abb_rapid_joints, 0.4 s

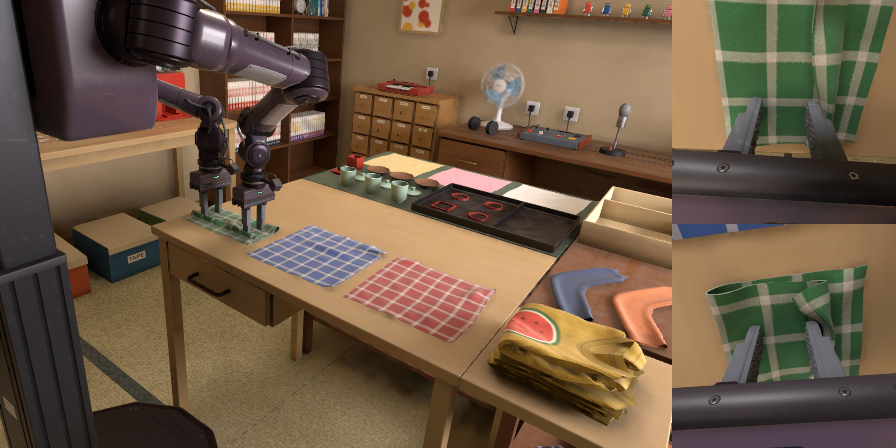R joints 76 11 -114 76 -61 -6 68, 452 -33 794, -2 0 -100, -100 4 2, 38. L joints 61 31 -90 82 -71 -21 45, 454 136 795, -2 0 -100, -100 4 2, 38. Torso joints 799. Base. Camera -415 -887 1332, 76 52 -39, 58 -81 6
T_ROB_R: MoveAbsJ [75.8,10.9,-113.8,75.8,-61.5,-6.5,68.3], vmax, fine, tool0;
T_ROB_R: g_MoveTo 38.0;
T_ROB_L: MoveAbsJ [61.3,30.9,-90.3,81.5,-71.4,-20.8,44.8], vmax, fine, tool0;
T_ROB_L: g_MoveTo 38.0;
Set_torso [798.5];
Set_base [0.0,0.0,0.0];

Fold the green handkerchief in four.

T_ROB_R: MoveAbsJ [75.3,11.3,-113.9,76.9,-61.2,-7.2,68.8], vmax, fine, tool0;
T_ROB_R: g_MoveTo 49.8;
T_ROB_L: MoveAbsJ [60.8,31.6,-90.3,83.0,-71.3,-21.4,45.5], vmax, fine, tool0;
T_ROB_L: g_MoveTo 50.0;
Set_base [-0.2,-0.1,0.0];
